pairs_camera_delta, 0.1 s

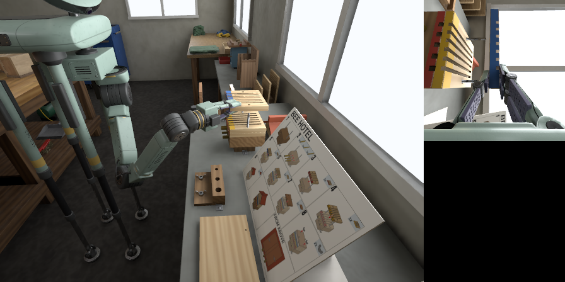R 79 -125 802, 79 -34 51, 0 -83 -56, 17. Base. Camera 568, -2 -83 -56

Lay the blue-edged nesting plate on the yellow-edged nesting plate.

position x=+3 y=+7 z=+3 rotation rx=+0.0 ry=+0.4 rz=-0.5 grip=-17 | base forward=+0 left=+0 turn_left=+0.0
